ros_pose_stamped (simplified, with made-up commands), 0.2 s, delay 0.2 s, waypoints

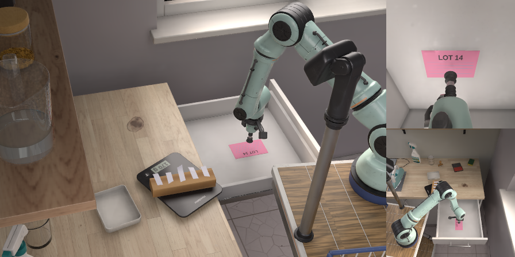R 653 225 42, 0 0 -100, -40 92 0, 40. Camera -746 658 1369, 74 -12 -66, -13 -99 4
pose: {position: {x: 0.6527, y: 0.2247, z: 0.0418}, orientation: {x: -0.205, y: 0.979, z: 0.002, w: 0.000}}
gripper: {position: 0.0400}

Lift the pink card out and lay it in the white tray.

pose: {position: {x: 0.6538, y: 0.2244, z: 0.0313}, orientation: {x: -0.205, y: 0.979, z: 0.002, w: 0.000}}
